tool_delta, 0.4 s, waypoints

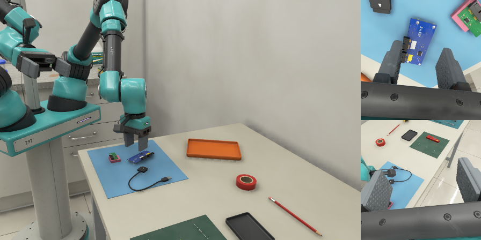R -350 189 807, 83 25 -51, -48 -16 -86, 94. L -134 463 915, 2 100 -3, -84 4 55, 50. Camera 523, 2 37 93, 100 -4 0

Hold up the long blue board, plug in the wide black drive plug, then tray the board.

R500500500500500500500 L518503515496487506500
